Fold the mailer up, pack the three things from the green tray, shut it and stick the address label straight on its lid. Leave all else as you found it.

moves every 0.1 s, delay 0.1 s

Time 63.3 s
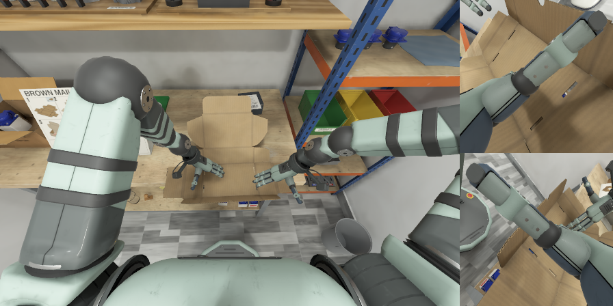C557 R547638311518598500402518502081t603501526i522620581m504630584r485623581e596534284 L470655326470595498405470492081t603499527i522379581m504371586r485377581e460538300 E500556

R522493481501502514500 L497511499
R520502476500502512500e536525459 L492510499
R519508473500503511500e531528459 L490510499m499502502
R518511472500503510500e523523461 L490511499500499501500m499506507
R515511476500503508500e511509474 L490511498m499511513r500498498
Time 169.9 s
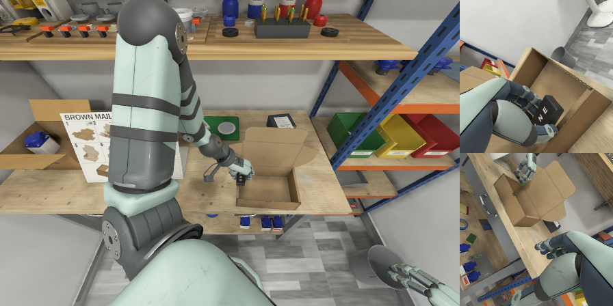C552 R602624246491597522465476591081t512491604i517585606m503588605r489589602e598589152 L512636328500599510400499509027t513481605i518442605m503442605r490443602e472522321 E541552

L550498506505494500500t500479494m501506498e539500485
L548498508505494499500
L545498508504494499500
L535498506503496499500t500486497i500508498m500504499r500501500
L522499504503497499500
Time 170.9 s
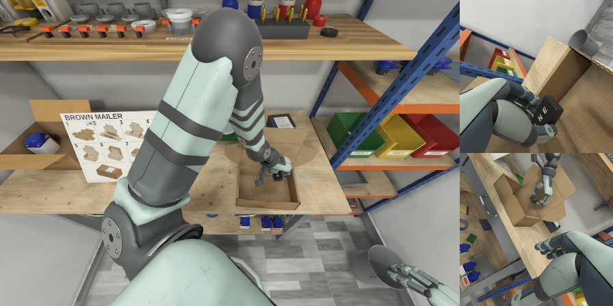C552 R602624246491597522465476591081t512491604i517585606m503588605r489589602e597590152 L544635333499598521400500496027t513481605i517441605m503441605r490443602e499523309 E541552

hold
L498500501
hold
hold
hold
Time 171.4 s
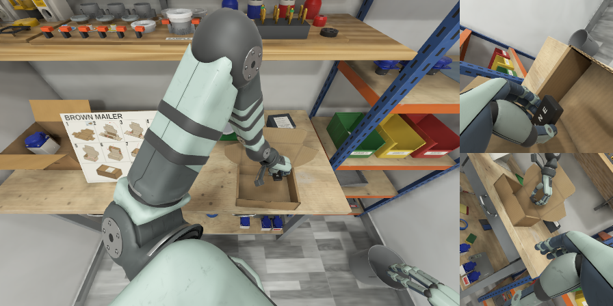C552 R602624246491597522465476591081t512491604i517585606m503588605r489589602e597590152 L544635333499598521400500496027t513481605i517441605m503441605r490443602e498523310 E541552

L499507500500499500500
L499517500500498500500
L500528499500497500500
L501536499500496500500
L501534499500496500500
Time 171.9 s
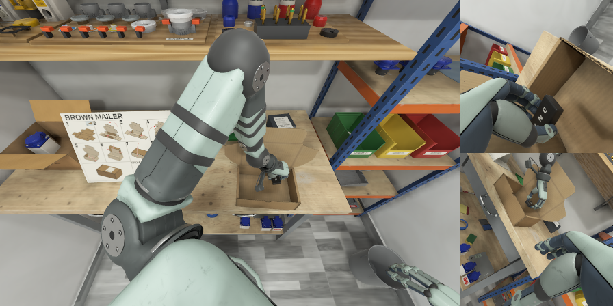C552 R602624246491597522465476591081t512491604i517585606m503588605r489589602e597590152 L544645333498598521400500492027t513481605i517441605m503441605r490443602e502529313 E541552

L500528499500497500500
L499522500
L498517500
L498512500
L499507500
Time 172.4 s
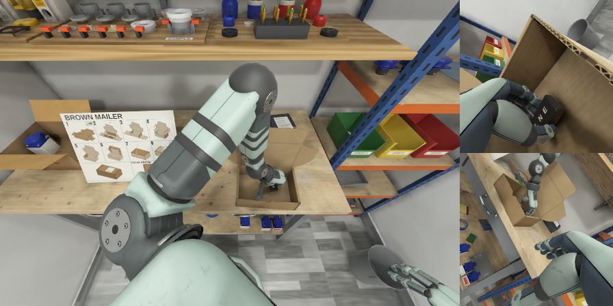C552 R602624246491597522465476591081t512491604i517585606m503588605r489589602e597590152 L545659333497598521401500489027t513481605i517441605m503441605r490443602e509542318 E541552

L499503500
hold
hold
hold
Lt500493499i500504499m500502499r500501500
Lt500499500i500501500m500501500r500501500
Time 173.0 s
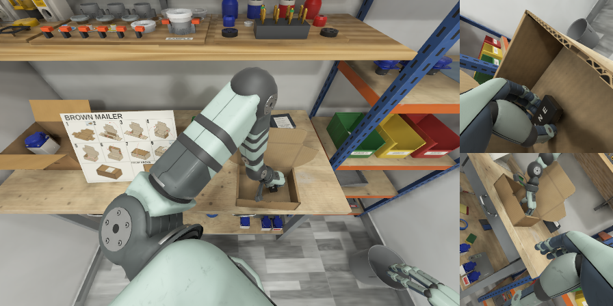C552 R602624246491597522465476591081t512491604i517585606m503588605r489589602e597590152 L545660333498598521401500489027t513481605i517441605m503441605r490443602e509544319 E541552

Lt500501500i500499500m500499500r500499500
hold
Lt500500499i500499500m500498500r500498500
Lt500501500i500499500r500498500
Lt500505500i500495500m500495500r500494500
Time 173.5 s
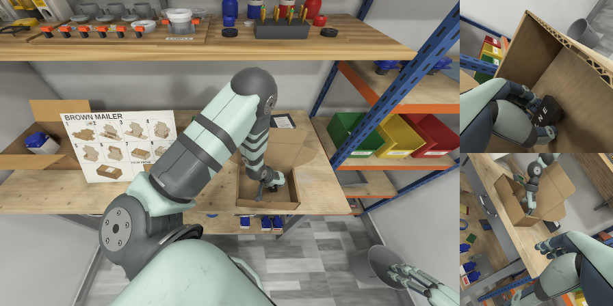C552 R602624246491597522465476591081t512491604i517585606m503588605r489589602e597590152 L545660333498598521401500489031t513483605i517440605m503440606r490442602e509544319 E541552

Lt500507500i500492500m500492500r500491500
Lt500509500i500490500m500490500r500489500
Lt500510500i500489500m500489500r500488500
Lt500510500i501489500m500489500r500488500
Lt500511500i501489500m500489500r500489500
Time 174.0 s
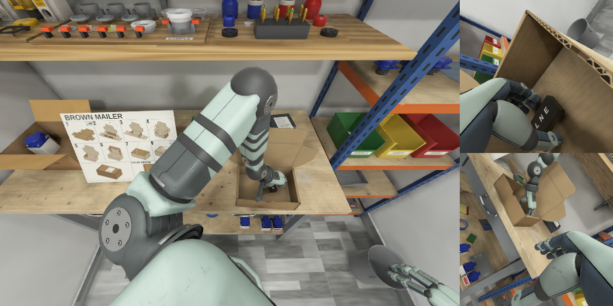C552 R602624246491597522465476591081t512491604i517585606m503588605r489589602e597590152 L545660333498598521401500489056t513495605i517427606m503427606r490427602e509544319 E541552

Lt500511499i500492500m500489499r500491500
Lt500511498i500492499m500489499r500490500
Lt500510497i500489497m500489498r500490499
Lt500511496i500488495m500489497r500488496
Lt500510496i500490495m500491496r500490495
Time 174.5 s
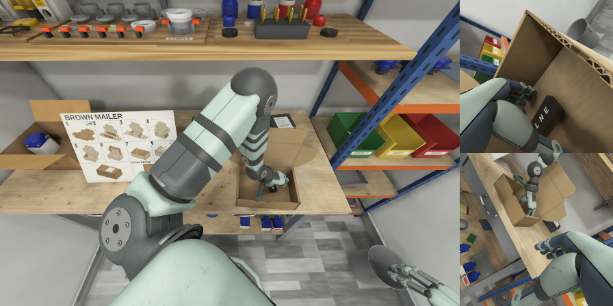C552 R602624246491597522465476591081t512491604i517585606m503588605r489589602e597590152 L545660333498598521401500489081t513511603i518410604m503409604r489410602e509544319 E541552

Lr500493496
Lt500503498i500497498m500497498
hold
hold
hold
hold
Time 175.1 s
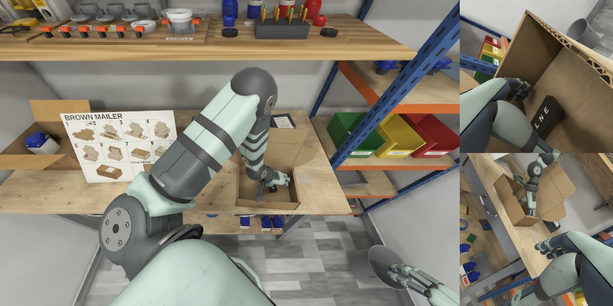C552 R602624246491597522465476591081t512491604i517585606m503588605r489589602e597590152 L545660333498598521401500489081t513519599i518402599m503402600r489401597e509544319 E541552

hold
L499498500
L499495500
L498488499
L498477499
L498464500
L497454499499500500500
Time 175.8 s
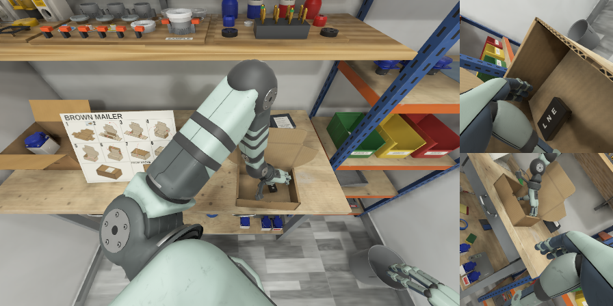C552 R602624246491597522465476591081t512491604i517585606m503588605r489589602e597590152 L545654333498598521401500489081t513519599i518402599m503402600r489401597e508538317 E541552

L486457497498502500500
L468471495497506500500
L453484494496509500500
L442494493494510500500
L438500494494510499500
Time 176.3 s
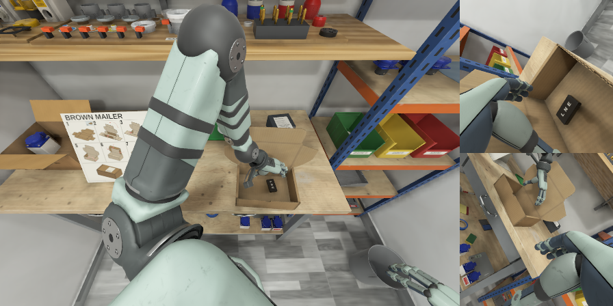C552 R602624246491597523465476590081t512491604i517585606m503588605r489589602e597590153 L532636331499599517400499497081t513519599i518402599m503402600r489401597e490522315 E541552

L437502497494509499500
L437502502494508500500
L438502506495507501500
L440503511495503501500
L444503517495498501500
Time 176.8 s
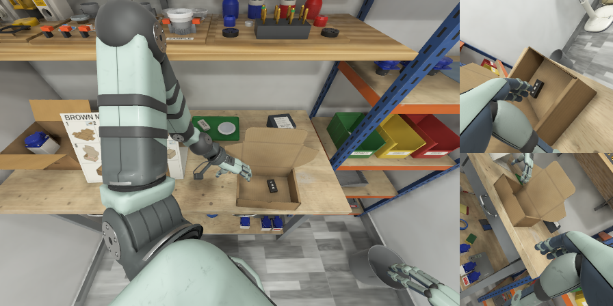C552 R602624246491597522465476591081t512491604i517585606m503588605r489589602e598590152 L499637329501600505401500513081t513519599i518402599m503402600r489401597e461523323 E541552

L453503524496490501500
L463502532498481501500
L471500538500474501500
L476500539500472501500e497505503
L484500538500471500500e504505506
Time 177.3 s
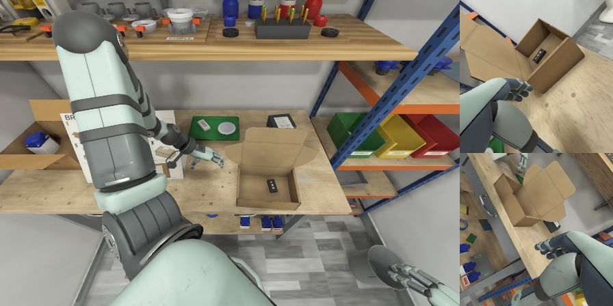C552 R602624246491597522465476591081t512491604i517585606m503588605r489589602e598590152 L475638344500600500401500487081t513519599i518402599m503402600r489401597e445526323 E541552

L494501538500471500500
L500502537500472500500
L502503536500472501500
L503503536500471501500
L503503537500471500500
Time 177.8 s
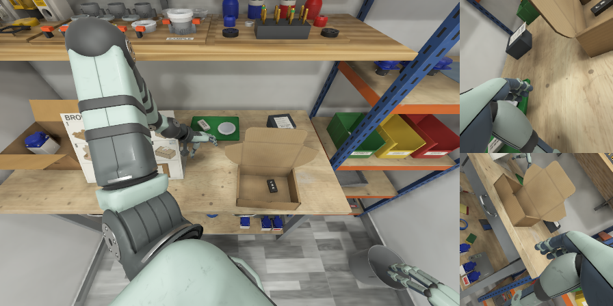C552 R602624246491597522465476591081t512491604i517585606m503588605r489589602e598590152 L471639365500600499423499437081t513519599i518402599m503402600r489401597e448528326 E541552

L502505538500471500500
L501508540500471500500
L499509541500471500500
L499510542500471500500
L497510542500472499500
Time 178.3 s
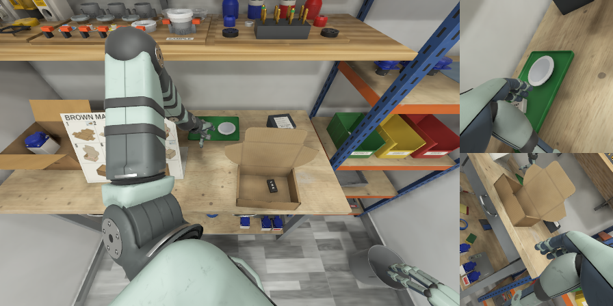C552 R602624246491597522465476591081t512491604i517585606m503588605r489589602e598590152 L472643388500600500468500405081t513519599i518402599m503402600r489401597e458533331 E541552

L494509542500472499500
L490509543500472498500
L485508544501471497500
L482508544501472497500
L482508545501473496500
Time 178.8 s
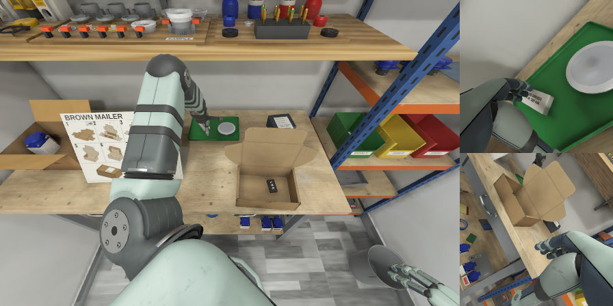C552 R602624246491597522465476591081t512491604i517585606m503588605r489589602e597590152 L468648409502600500516500401081t513519599i518402599m503402600r489401597e466548339 E541552

L484506539502476497500
L488503529502483498500
L493501516501490499500
L497499505
hold
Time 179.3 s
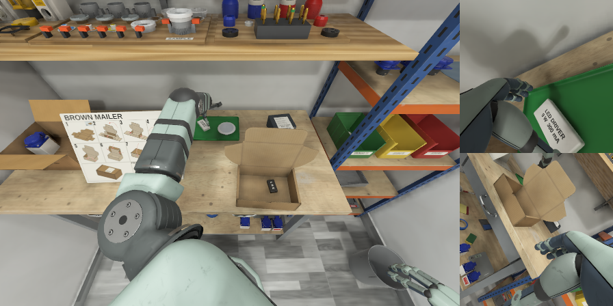C552 R602624246491597522465476591081t512491604i517585606m503588605r489589602e597590151 L460652430507600504557499418081t513519599i518402599m503402600r489401597e469569343 E541552

hold
hold
hold
hold
L500499499
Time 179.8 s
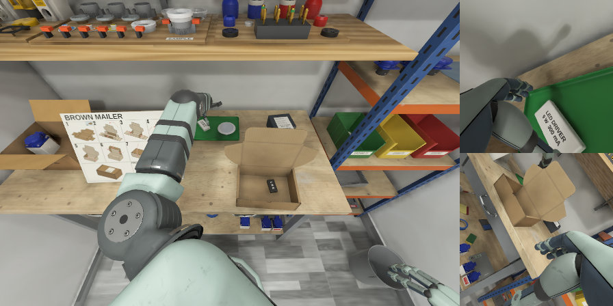C552 R602624246491597522465476591081t512491604i517585606m503588605r489589602e597590152 L461652430507600504557500418081t513519599i518402599m503402600r489401597e470569344 E541552

hold
L500499498
hold
hold
L500501499
L500504499
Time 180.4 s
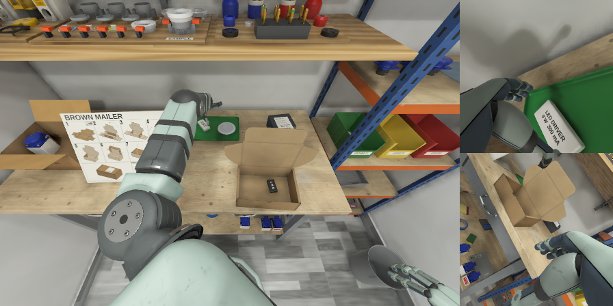C552 R602624246491597522465476591081t512491604i517585606m503588605r489589602e598590152 L461652430507600504557500418081t513519599i518402599m503402600r489401597e470569344 E541552

L500509499500499500500
L501512499
L501514499
L501513499
L500510499501499499500
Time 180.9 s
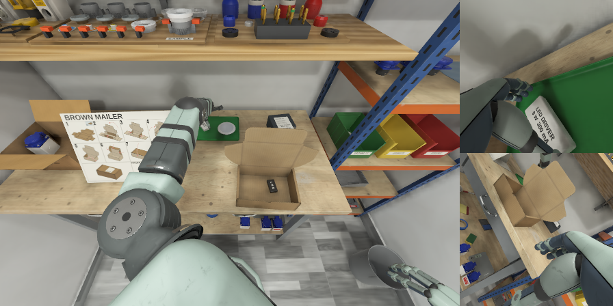C552 R602624246491597522465476591081t512491604i517585606m503588605r489589602e597590152 L461658430507600504558500418081t513519599i518402599m503402600r489401597e470574344 E541552

L500506498
L500502498500500500500
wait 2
L499499499
Lt499498501i500502501m500502501r500501501
Lt499494503i500505503m500505503r500504503
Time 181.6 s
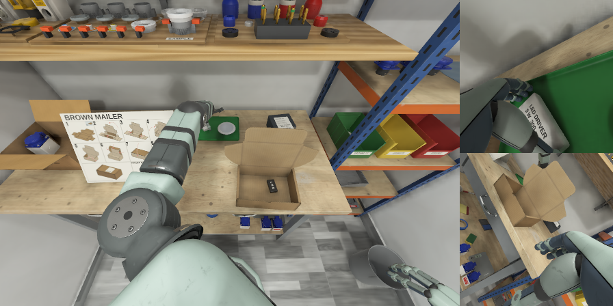C552 R602624246491597522465476591081t512491604i517585606m503588605r489589602e597590152 L462661430507600505558500419081t513519599i518402599m503402600r489401597e471578344 E541552

Lt500495503m500505503
Li500505503m500505503r500505503
Lt500498502i500505503m500506503r500506503
Lt500495502i500505502m500506502r500506502
Lt500493502i500505502m500507501r500506501
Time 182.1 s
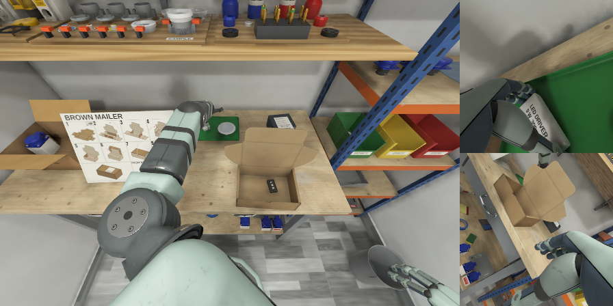C552 R602624246491597522465476591081t512491604i517585606m503588605r489589602e597590152 L462660430507600505558500419081t513514602i518409603m503406604r489407601e471578344 E541552

Lt500494502i500504501m500507501
Lt500501500i500498499r500506500
Lm500504501r500506500
Lr500502500
Li500498500r500499500
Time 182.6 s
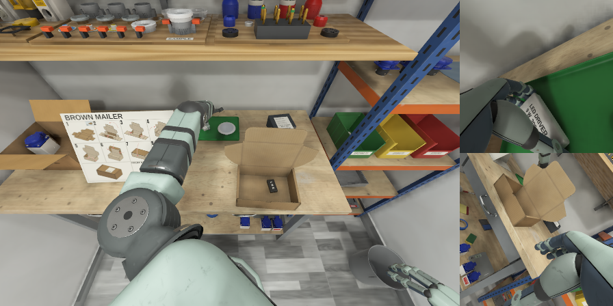C552 R602624246491597522465476591081t512491604i517585606m503588605r489589602e598590152 L462660430507600505558500419081t513512603i518410604m503410604r489416602e471577344 E541552

hold
Lt500495502i500501500m500499500r500499500
Lt500487504i500506502m500502501
Lt500479504i500510503m500504501
Lt500479503i500510502m500506501r500502501
Lt500480503i499512503m500509501r500506501
Li499515504r501507502
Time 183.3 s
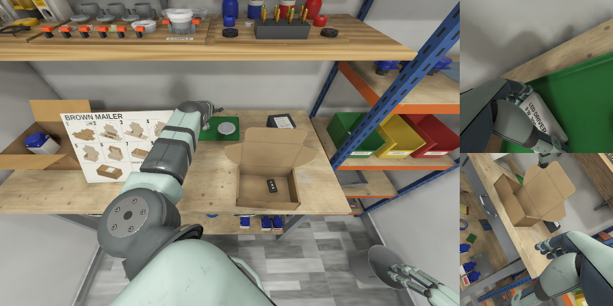C552 R602624246491597522465476591081t512491604i517585606m503588605r489589602e598590152 L462660430507600505558500419081t513505605i518411604m503411605r489412602e471577344 E541552

hold
Lt500480503
hold
Lm500505501r500504501
hold
L500501498
L500495498
L500488496499501500500
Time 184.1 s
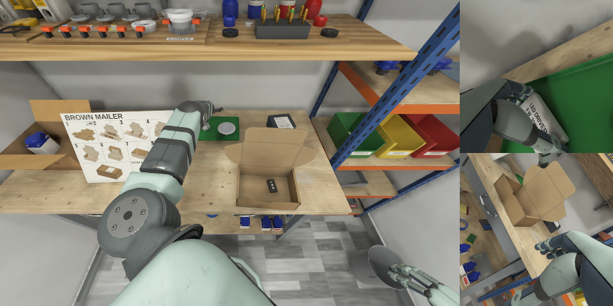C552 R602624246491597522465476591081t512491604i517585606m503588605r489589602e598590152 L462660430507600505558500419081t513507604i517411604m503413605r489414602e471577344 E541552

L503480490500505501500
L506476480500511502500
L510479468499518502500
L513484460499524503500
L514489455499527503500
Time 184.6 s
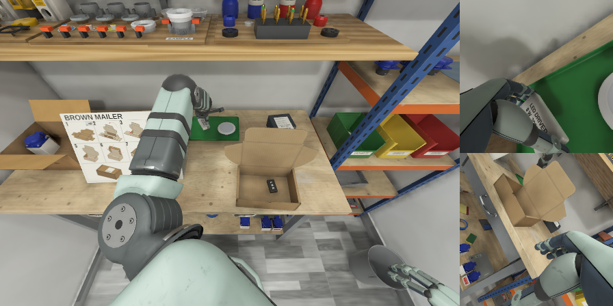C552 R602624246491597522465476591081t512491604i517585606m503588605r489589602e597590152 L465650420505600503539501408081t513507604i517412604m503413606r489414603e469558342 E541552

L514491454499527503500
L511492455499527502500
L508491455499528502500t499478503i500513503r501503500
L504490456499528501500
L501489457500528500500
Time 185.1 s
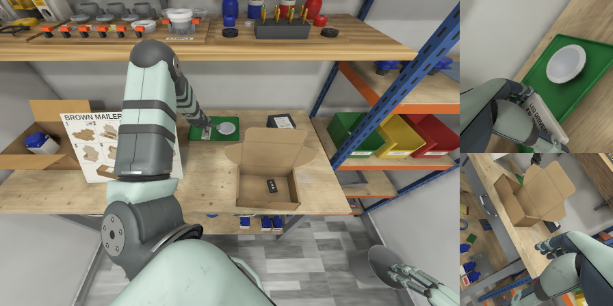C552 R602624246491597522465476591081t512491604i517585606m503588605r489589602e598590152 L472645396500600500487500401081t513507604i518412604m503413606r489414602e463538335 E541552

L500490457500528500500r500505501
L499490458500528500500
L498492460500528499500
L497494461500529500500
L496496462500529500500
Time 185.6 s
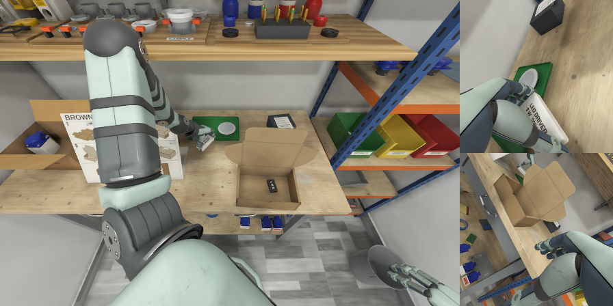C552 R602624246491597522465476591081t512491604i517585606m503588605r489589602e598590152 L472640373500600500438500421081t513507604i518412604m503413606r489414602e452529328 E541552

L496497462500529500500
L496497463500528500500
L498497464500528500500
L505498462500528500500
L512498461500528500500
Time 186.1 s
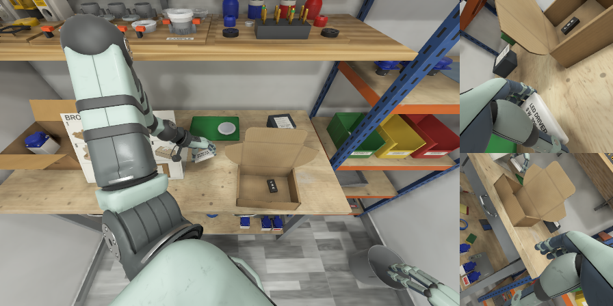C552 R602624246491597522465476591081t512491604i517585606m503588605r489589602e598590152 L471638352500600500406500465081t513507604i518412604m503413606r489414602e447527325 E541552

L519499461500528500500e514496499
L525499462500527500500e519496500
L532499467500520500500e524495500
L538498473500510500500
L546497482500499500500
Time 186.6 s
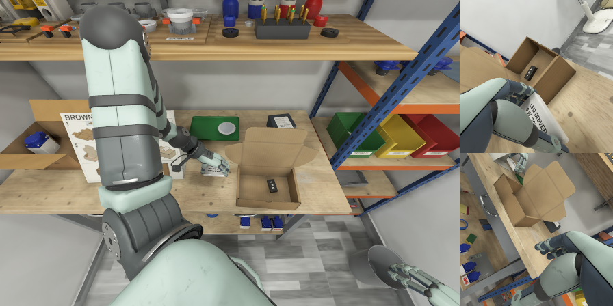C552 R602624246491597522465476591081t512491604i517585606m503588605r489589602e598589152 L486638333500600500400500510081t513507604i518412604m503413606r489414602e456525324 E541552

L552496489500490500500
L555495492499486500500
L553495493499485500500
L545497494499481499500
L537498496499477499500
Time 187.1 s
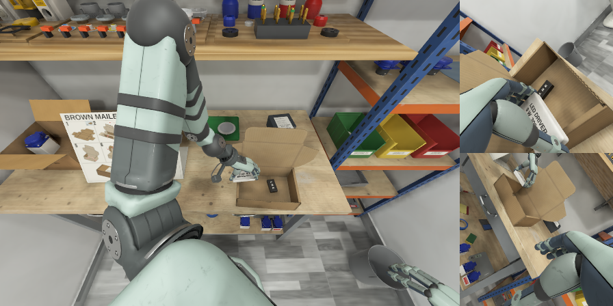C552 R602624246491597522465476591081t512491604i517585606m503588605r489589602e598590152 L515636328499600499401499489081t513507604i518412604m503413606r489414602e475522321 E541552

L531499497499474499500
L527499498498472498500
L526500498498471498500
L526500498498471499500e541500455
L527500499498471499500e528502464
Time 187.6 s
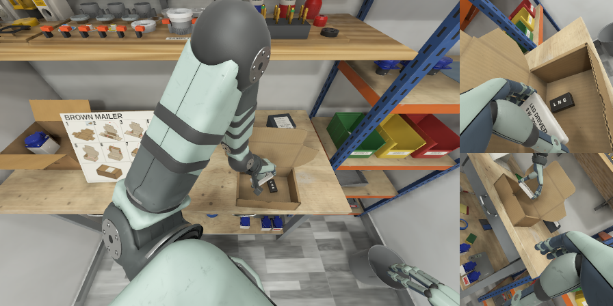C552 R602624246491597522465476591081t512491604i517585606m503588605r489589602e597590152 L532636327502600498419501442081t513507604i518412604m503413606r489414602e500520304 E541552

L526500500499471499500e520504474
L525500500499471499500e516507484
L526499500499471498500e514510494
L526499500499472498500e512513504
L525499500499473499500e512516510
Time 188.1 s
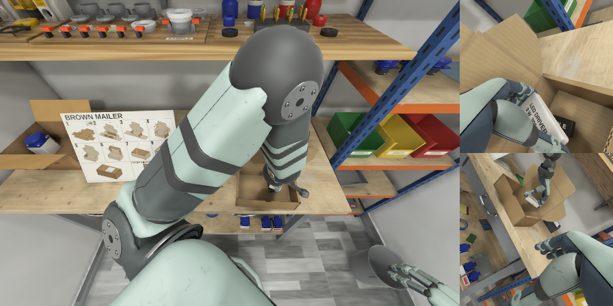C552 R602624246491597522465476591081t512491604i517585606m503588605r489589602e597590153 L548636326507600497460500408081t513507604i518412604m503413606r489414602e511523292 E541552

L519499500499479499500e510515511
L512499500500486499500e507512509
L504499500500493499500e504508505
Le502503501
hold
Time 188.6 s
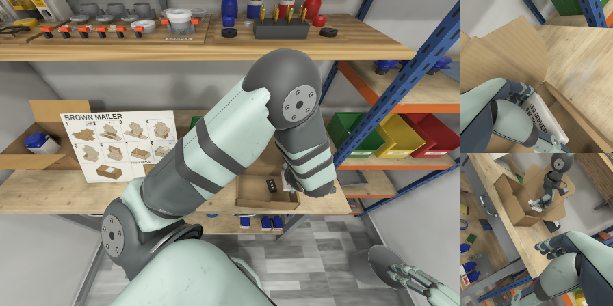C552 R602624246491597522465476591081t512491604i517585606m503588605r489589602e597590152 L556636326509600498488499401081t513507604i518412604m503413606r489414602e514529297 E541552

hold
hold
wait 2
L498500501
hold
hold
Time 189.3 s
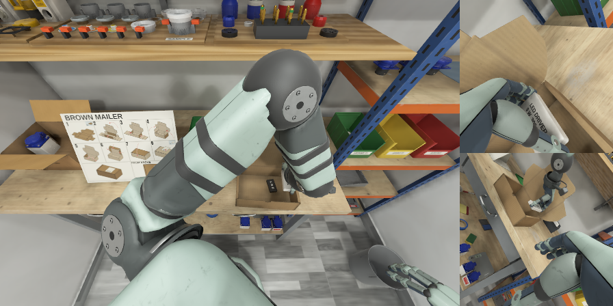C552 R602624246491597522465476591081t512491604i517585606m503588605r489589602e597590152 L556636326509600498488499401081t513507604i518412604m503413606r489414602e515529297 E541552

hold
L499506500e503509508
L499515500e506518516
L499526501501500500500e509528521
L499534502e511537523
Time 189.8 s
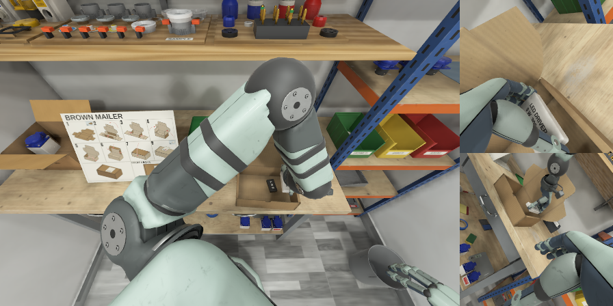C552 R602624246491597522465476591081t512491604i517585606m503588605r489589602e597590153 L556641327509600499488500401081t513507604i518412604m503413606r489414602e516533301 E541552

L500534501e510536519
L499528501e510529510
L498522500e509521503
L498517499e507517501
L499512499500500500500
